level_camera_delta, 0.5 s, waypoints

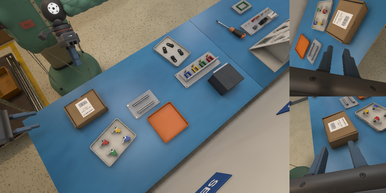R -418 648 148, 77 50 40, 46 0 -89, 44. L -275 615 391, 28 68 -68, -62 67 41, 22. Base. Camera 1692, 3 93 36, 100 -3 0

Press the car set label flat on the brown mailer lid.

done
